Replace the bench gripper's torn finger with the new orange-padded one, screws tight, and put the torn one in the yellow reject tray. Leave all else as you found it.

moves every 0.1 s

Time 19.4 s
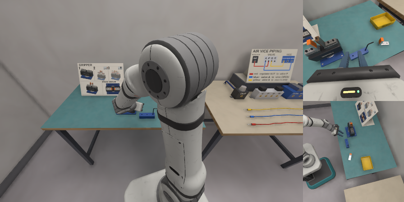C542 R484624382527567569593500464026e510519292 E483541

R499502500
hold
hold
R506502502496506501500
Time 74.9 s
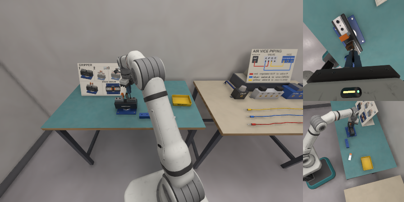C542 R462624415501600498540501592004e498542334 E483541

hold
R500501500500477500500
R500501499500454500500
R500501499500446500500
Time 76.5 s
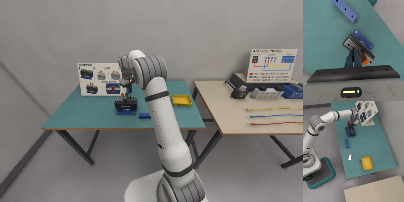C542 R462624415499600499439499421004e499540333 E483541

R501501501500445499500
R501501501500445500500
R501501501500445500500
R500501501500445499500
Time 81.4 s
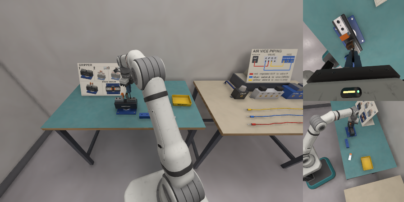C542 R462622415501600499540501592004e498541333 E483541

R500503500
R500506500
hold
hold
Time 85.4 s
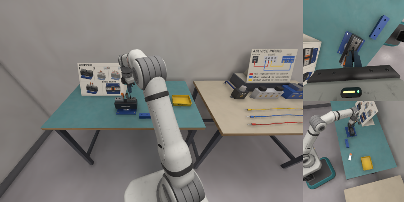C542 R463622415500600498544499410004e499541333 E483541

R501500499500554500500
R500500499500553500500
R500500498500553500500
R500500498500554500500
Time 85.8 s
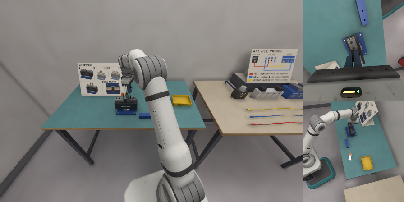C542 R463622415499600499466499406004e500540332 E483541

R500499498500554500500
R499500499500553500500
R499500499500553500500
R499500499500554500500
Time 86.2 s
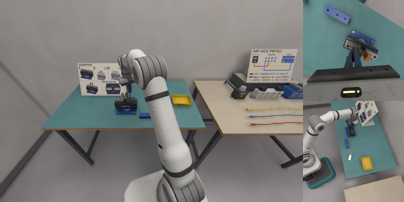C542 R462622414500600499409500459004e499540332 E483541

R499500500500554500500
R498500500500554500500
R498500500500553500500
R499500500500553500500
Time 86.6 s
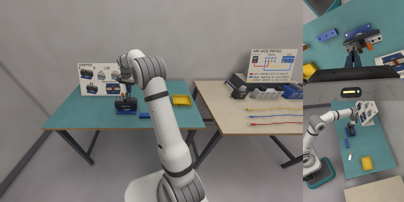C542 R462622414500600499407501538004e499540332 E483541

R500500500500554500500
R500500501500554500500
R499499501501554500500
R499499501501554500500
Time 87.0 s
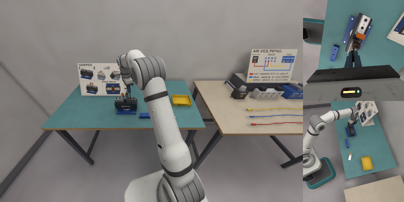C542 R461622415501600499464501593004e499540333 E483541

R500499501500553500500
R501500501500553500500
R500501501500550500500
R500503500501531500500
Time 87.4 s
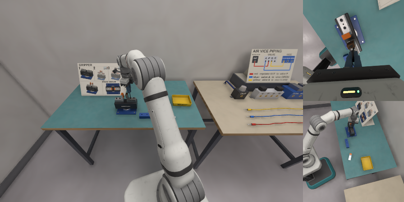C542 R461622415501600498536501593004e498541333 E483541

R500505500501511500500
R500504500500502500500
hold
hold
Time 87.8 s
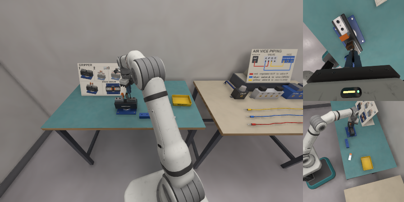C542 R462624415501600499540501592004e498541334 E483541

R500501499500477500500
R500501499500454500500
R500501498500446500500
R500501498499445500500
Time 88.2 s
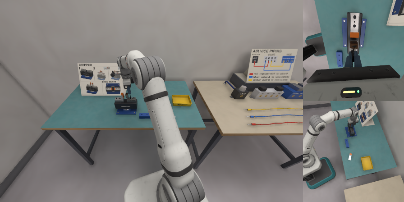C542 R461624415501600500478500597004e498541333 E483541

R500501498499445500500
R501501499499445500500
R501501499500445500500
R501501499500445500500
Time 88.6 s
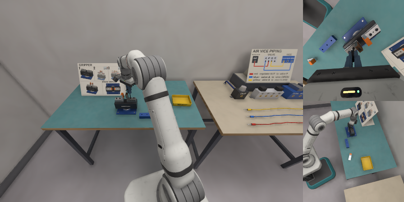C542 R462624414500600500413500550004e499540333 E483541

R501501499500445499500
R501501499499445499500
R501501499499445499500
R501501499499445500500
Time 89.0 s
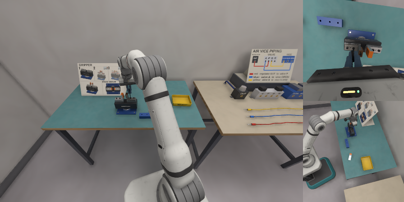C542 R462624414500600500404500471004e499540332 E483541

R501501500500445500500
R501501500500445500500
R501501500499445499500
R501501500499445499500
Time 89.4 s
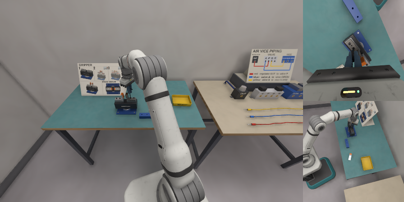C542 R463623415499600499457499410004e499540332 E483541

R501501500500445500500
R501501500500445500500
R500501501500445499500
R500501501500446499500
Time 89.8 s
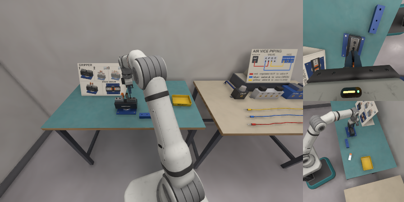C542 R463623415499600499537499407004e499540333 E483541

R500501501500446500500
R500501500500445500500
R499501500500445499500
R499501500500445499500
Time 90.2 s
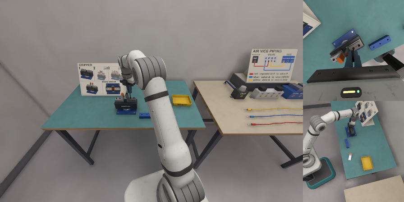C542 R462623415500600499593500463004e499541333 E483541

R499501500500445500500
R499500500500450500500
R500497500
R500493500500502500500
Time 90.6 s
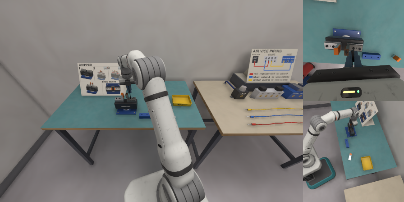C542 R462623415500600498599500516004e499541333 E483541

R501493500500529500500
R501497500500546500500
R501500500500552500500
R501500499500553500500
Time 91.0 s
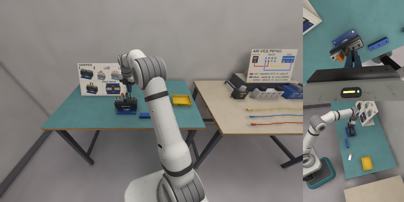C542 R462622415500600498587499451004e499541333 E483541

R501499498500554500500
R501500499500554500500
R501500499500553500500
R501500499500553500500
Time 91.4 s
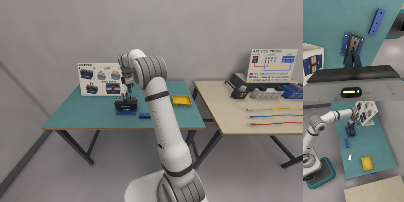C542 R463622415500600499525499403004e499540333 E483541

R500499499500554500500
R500500499500554500500
R500500498500553500500
R499500498500553500500
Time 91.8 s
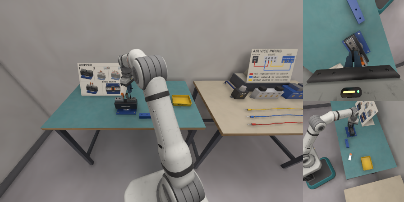C542 R463622414500600499448499415004e500540332 E483541

R499500499500554500500
R499500499500554500500
R499500499500553500500
R499499499500553500500
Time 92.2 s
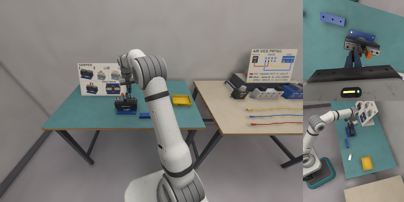C542 R462622414500600499402500478004e499540332 E483541

R499500500500554500500
R499500500500554500500
R499500500500554500500
R499500501501554500500
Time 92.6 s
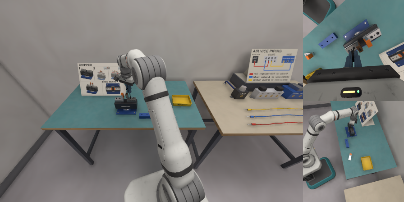C542 R462622414501600499417501556004e499540332 E483541

R499500501501553500500
R499500501500553500500
R500499501500554501500
R500500501500554500500
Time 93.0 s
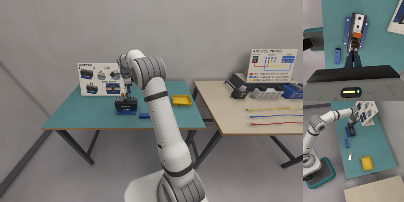C542 R462622415501600499483501599004e499541333 E483541

R501499501500553500500
R500500501501550500500
R500503500501532500500
R500505500
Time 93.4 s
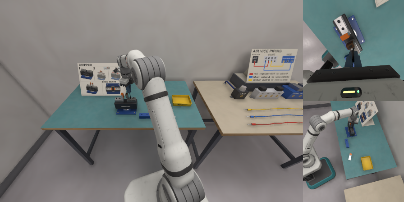C542 R462623415501600499540501592004e498541333 E483541

R500504500
hold
hold
R500501499499477500500
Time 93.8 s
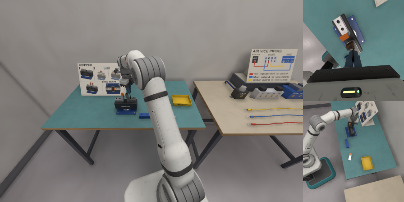C542 R462623415501600499536501593004e498541333 E483541

R500501499499455500500
R500501499500446500500
R500501498500445500500
R500501498500445500500
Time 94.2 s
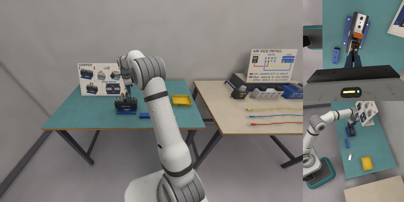C542 R462623415501600500458500591004e498541333 E483541

R500501499499445500500
R501501499499445500500
R501501499499445500500
R501501499500445500500
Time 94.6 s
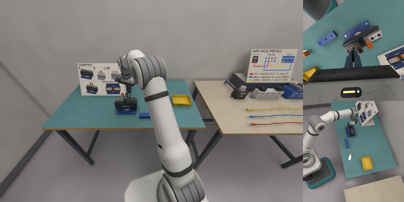C542 R462623414500600500405500531004e499540332 E483541

R501501499500445499500
R501501499500445499500
R501501499499445500500
R501501500499446500500
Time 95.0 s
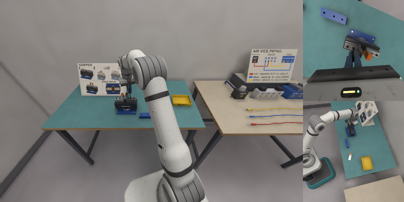C542 R462623414499600500413499451004e499540332 E483541

R501501500500446499500
R501501500500445499500
R501501500499445500500
R501501500499445500500
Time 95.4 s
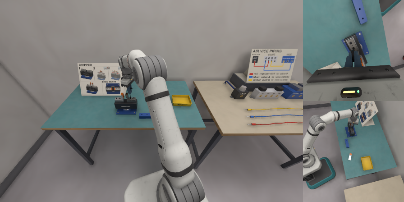C542 R463623415499600499476499403004e499540332 E483541

R501501500500445499500
R500501500500446499500
R500501501499446499500
R500501501499445500500
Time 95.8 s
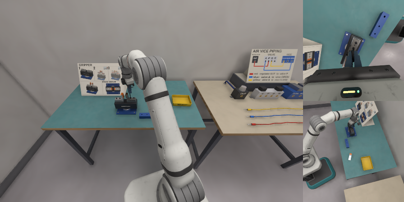C542 R462623415499600498555499416004e499541333 E483541

R500501500500445500500
R500501500500445500500
R499501500500445500500
R499501500500445500500
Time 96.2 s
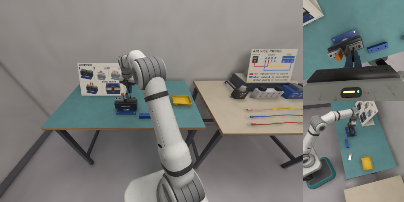C542 R462623415500600498599500484004e499541334 E483541

R499500500500450500500
R499497500
R500493500500502500500
R501493500500529500500
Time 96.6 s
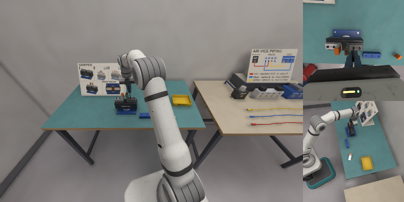C542 R462622415500600498600500507004e499541334 E483541

R501497499500546500500
R501500500500552500500
R501500499500553500500
R501499499500554500500
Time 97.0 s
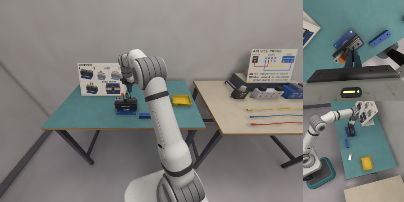C542 R462622415499600498576499435004e499541333 E483541

R501499499500554500500
R501500499500553500500
R501500499500553500500
R500500499500554500500
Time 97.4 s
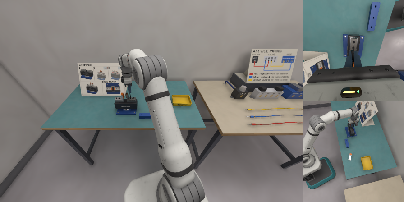C542 R463621415499600499506499400004e500540333 E483541

R500500499500554500500
R500500498500553500500
R500500498500553500500
R499500499500554500500
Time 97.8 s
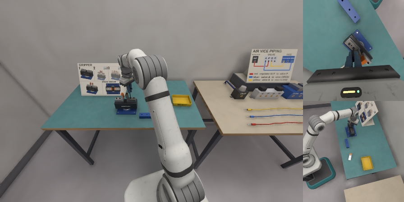C542 R463622414500600500432500427004e500539332 E483541

R499500499500554500500
R499500499500554500500
R499499500500553500500
R499499500500553501500
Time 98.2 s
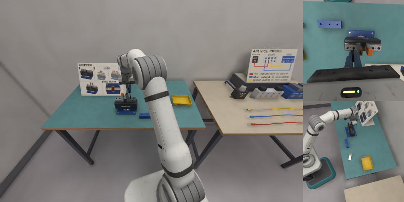C542 R462621414500600500400500498004e499540332 E483541

R499500500500554501500
R499500500500554500500
R499500500500554500500
R499500501500553500500
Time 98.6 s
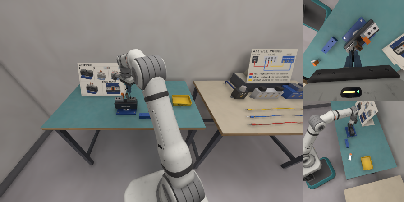C542 R462622414501600499430501571004e499540332 E483541

R499500501500553500500
R499500501500554500500
R500500501500554500500
R501499501501554500500
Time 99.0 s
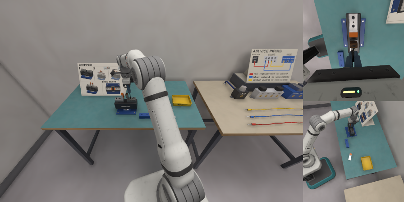C542 R462622415501600499503501600004e498541333 E483541

R500500501501550500500
R500503500500531500500
R500505500500511500500
R500504500
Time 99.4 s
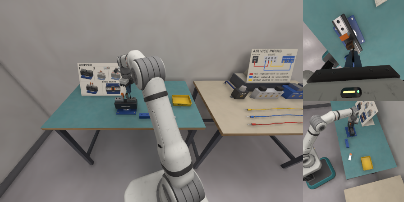C542 R462623415501600499540501592004e498541333 E483541

hold
hold
R500501499500477500500
R500501499500454500500
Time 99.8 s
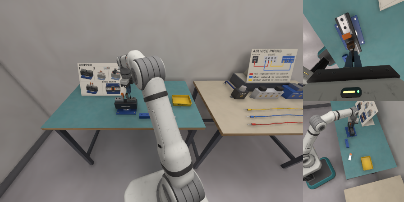C542 R461623415501600500518500598004e498541333 E483541

R500501499499446500500
R500501499499446500500
R500501498499445500500
R501501498500445500500
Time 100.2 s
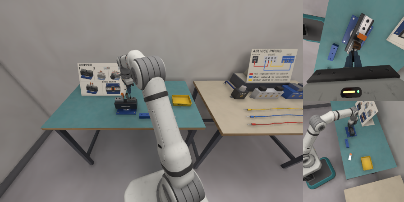C542 R462623415501600500440501580004e498541333 E483541

R501501498500445500500
R501501499499445500500
R501501499499446500500
R501501499499446500500
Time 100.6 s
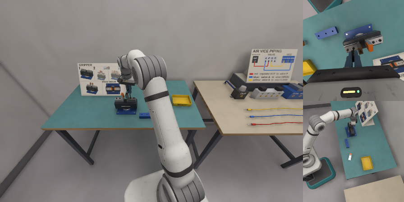C542 R462623414500600500401500511004e499540332 E483541

R501501499500445499500
R501501499499445499500
R501501500499445499500
R501501500499445500500
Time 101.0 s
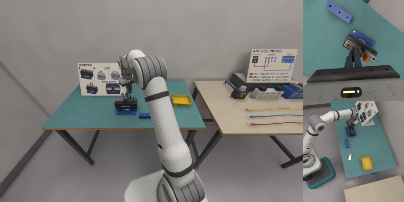C542 R462623414499600500425499434004e499540332 E483541

R501501500500446500500
R501501500500446500500
R501501500500445499500
R501501501499445499500
